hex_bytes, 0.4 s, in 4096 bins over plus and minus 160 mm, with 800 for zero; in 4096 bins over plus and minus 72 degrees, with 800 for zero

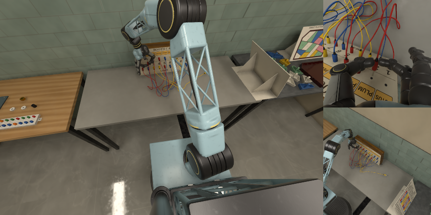R -109 615 789, 29 95 11, -89 31 -35, 8, tips 0 -19 158, 30 94 177, 0 12 161, -30 94 177. Base. Camera 782, 0 85 53, 100 0 0

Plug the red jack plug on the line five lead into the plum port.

7967F1803800800800FFF800800800800800800800800800800800800800800800
